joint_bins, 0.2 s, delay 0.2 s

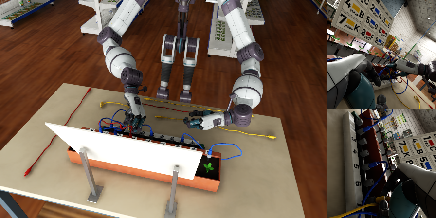R joints 57 24 -53 77 20 -45 -5, 898 -96 71, 49 -28 -83, 69 71 16, 0, tips 22 44 133, 27 70 135, 9 56 78. L joints 53 32 -41 55 128 -63 -20, 781 154 106, -34 -88 -34, -91 40 -10, 12, tips 24 -35 133, 26 -81 135, 9 -54 93. Torso joints 553. Base. Camera 1590 177 861, -74 -13 -66, -20 98 4

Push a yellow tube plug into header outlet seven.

128 128 128 128 128 128 128 0 128 132 126 129 124 126 128 128 128 128 128 128 128 128 128 128 26 128 128 128 128 128 128 128 128 128 128 128 128 128
